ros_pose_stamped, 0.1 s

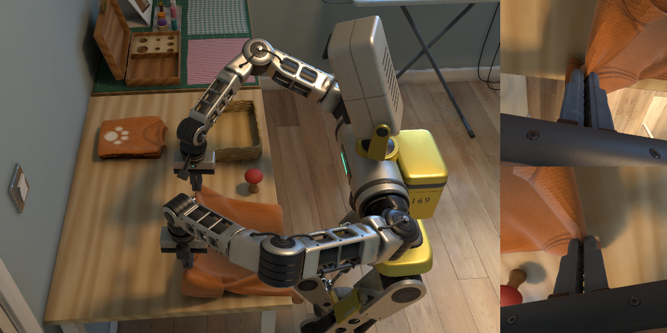R 493 -122 122, 0 0 -100, 100 -9 0, 4. L 515 136 122, 0 0 -100, -100 9 0, 3. Base. Camera 416 918 1271, -5 -69 -72, -100 7 0
right_pose: {position: {x: 0.4926, y: -0.1220, z: 0.1220}, orientation: {x: -0.738, y: -0.675, z: -0.002, w: 0.001}}
right_gripper: {position: 0.0036}
left_pose: {position: {x: 0.5155, y: 0.1365, z: 0.1219}, orientation: {x: 0.675, y: -0.738, z: -0.001, w: 0.002}}
left_gripper: {position: 0.0032}
base: {forward: 0.0000, left: 0.0000, turn_left: 0.000}

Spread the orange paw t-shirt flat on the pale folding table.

right_pose: {position: {x: 0.5084, y: -0.1242, z: 0.1080}, orientation: {x: -0.738, y: -0.675, z: -0.002, w: 0.000}}
right_gripper: {position: 0.0000}
left_pose: {position: {x: 0.5313, y: 0.1343, z: 0.1079}, orientation: {x: 0.675, y: -0.738, z: 0.000, w: 0.001}}
left_gripper: {position: 0.0000}
base: {forward: -0.0001, left: 0.0000, turn_left: 0.000}
